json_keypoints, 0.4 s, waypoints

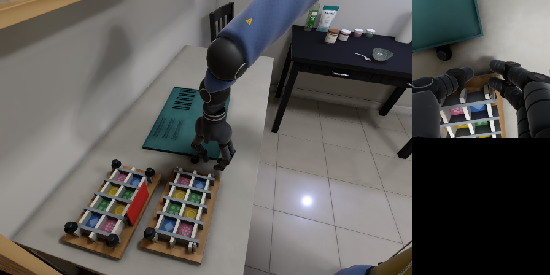R 203 -893 64, 0 3 -100, -18 98 3, 23, tips 0 -24 176, 15 22 178, -15 22 178. Base. Camera 598 -643 623, -58 -41 -70, -60 80 3
{"arm": {"points": [203.2, -896.0, 183.5, 206.9, -914.0, 63.0, 199.0, -871.4, 64.1], "thumb": [0.0, -23.6, 176.4], "index": [15.2, 22.1, 178.1], "middle": [-15.2, 22.4, 178.2]}, "base": [0.0, 0.0, 0.000]}

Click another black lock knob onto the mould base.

{"arm": {"points": [206.8, -975.0, 176.1, 209.1, -987.0, 54.8, 204.2, -944.2, 58.2], "thumb": [0.0, -23.5, 176.6], "index": [15.2, 22.9, 177.5], "middle": [-15.2, 22.3, 177.6]}, "base": [0.0, 0.1, 0.000]}
